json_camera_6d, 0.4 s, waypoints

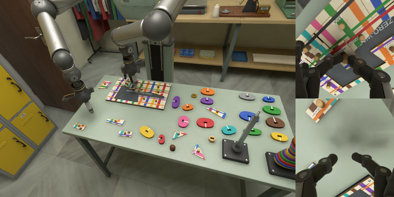R -319 55 888, 9 69 71, -52 -58 63, 26, tips 0 -23 145, 23 101 130, 0 21 147, -23 102 130. L -90 -98 993, 10 70 71, 47 60 -65, 7, tips 0 14 144, 23 -79 145, 0 -11 146, -23 -78 145. Base. Camera 1478, -10 -70 -71
{"right": {"position": [-0.319, 0.055, 0.888], "rotation": [-0.848, 0.431, -0.309, -0.522, -0.576, 0.629], "gripper": 0.026, "thumb": [0.000, -0.023, 0.145], "index": [0.023, 0.101, 0.130], "middle": [0.000, 0.021, 0.147], "ring": [-0.023, 0.102, 0.130]}, "left": {"position": [-0.090, -0.098, 0.993], "rotation": [0.880, -0.395, 0.265, 0.465, 0.598, -0.653], "gripper": 0.007, "thumb": [0.000, 0.014, 0.144], "index": [0.023, -0.079, 0.145], "middle": [0.000, -0.011, 0.146], "ring": [-0.023, -0.078, 0.145]}, "base": [0.000, 0.000, 0.000]}

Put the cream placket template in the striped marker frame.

{"right": {"position": [-0.375, 0.109, 0.842], "rotation": [-0.915, 0.340, -0.219, -0.394, -0.630, 0.669], "gripper": 0.026, "thumb": [0.000, -0.022, 0.145], "index": [0.023, 0.102, 0.129], "middle": [0.000, 0.020, 0.147], "ring": [-0.023, 0.102, 0.129]}, "left": {"position": [-0.162, -0.096, 1.010], "rotation": [0.873, -0.400, 0.278, 0.479, 0.595, -0.646], "gripper": 0.000, "thumb": [0.000, 0.007, 0.141], "index": [0.023, -0.078, 0.145], "middle": [0.000, 0.002, 0.141], "ring": [-0.023, -0.078, 0.145]}, "base": [0.000, 0.000, 0.000]}
